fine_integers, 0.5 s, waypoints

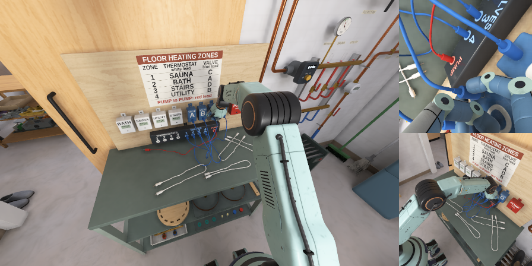R 699 -108 178, 42 1 -91, 91 3 42, 20, tips 0 28 100, 13 2 133, -12 1 133. Base. Camera 52 186 685, 72 -21 -66, -28 -96 0
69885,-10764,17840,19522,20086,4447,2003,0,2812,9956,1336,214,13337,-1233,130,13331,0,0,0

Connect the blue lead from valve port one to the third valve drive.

70667,-10877,17764,19522,20073,4459,537,0,2813,9953,493,380,13017,-413,297,12998,8,0,1
